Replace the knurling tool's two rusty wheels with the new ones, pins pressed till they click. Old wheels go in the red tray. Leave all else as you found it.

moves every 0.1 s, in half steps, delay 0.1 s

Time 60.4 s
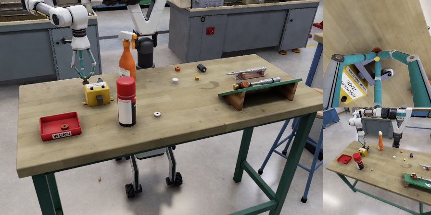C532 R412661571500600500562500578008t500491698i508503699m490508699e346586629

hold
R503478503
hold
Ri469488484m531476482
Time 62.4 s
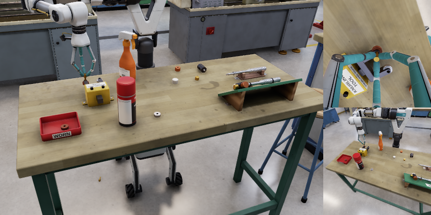C532 R412656571500600500562500578009t500490699i505507698m485505700e346586629

R503462488t499511497i490493496m522490491
R501462464t499510496i493490496m524493490
R502466433t499507498i498492499m519497494
R502474403t499507498i498492498m519496493
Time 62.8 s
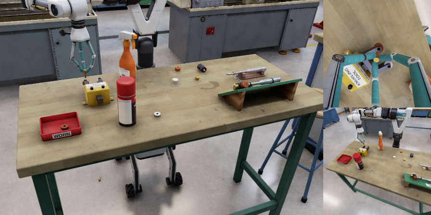C532 R413650567500600500562500578010t500491699i504508698m485504700e347583625

R499486384t499507498i495492498m518494493e538460434
R496494372t499508498i492494497m517491493e544458429
R493500369t499509497i489495496m516489493e549458429
R493504369t499510496i487494495m517488492
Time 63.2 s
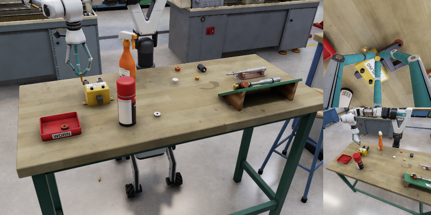C532 R412648550500600501562499578010t500490699i510506699m490508699e353578616

R493510369t499512496i485493494m518488492
R491514370t499513495i484492493m519487491
R492516372t499512495
R490518373t499512496m518488492
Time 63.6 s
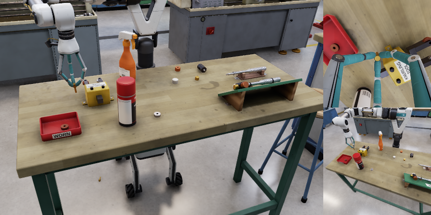C532 R410650525500600501562499578009t500490699i509506699m490507699e366572599

R491522374t499512496
R489528375
R491538390
R494548410
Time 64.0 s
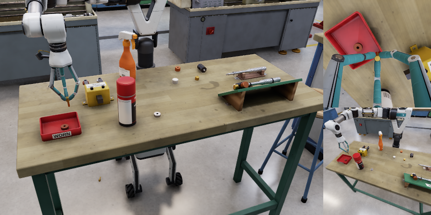C532 R408655503500600501562499578009t500490699i509506699m490507699e382574586

R497550440
R498546468
R498532490
R498516501
